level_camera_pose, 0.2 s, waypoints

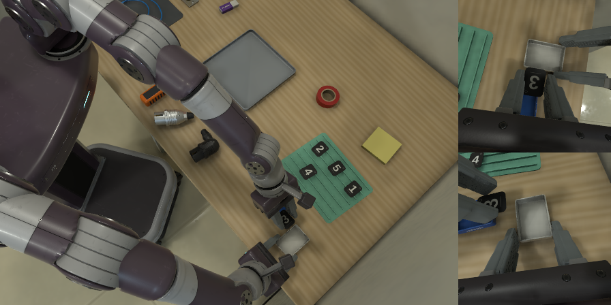R 125 852 69, 55 71 45, 63 0 -77, 49. L 130 816 141, 32 87 -38, -77 -1 -64, 31. Camera 875, 0 94 35, 100 0 0
R531713267555571545563500423049 L532704285532587462423499436031

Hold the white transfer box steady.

R531713267555570545564500423047 L532704285531587461422499437029
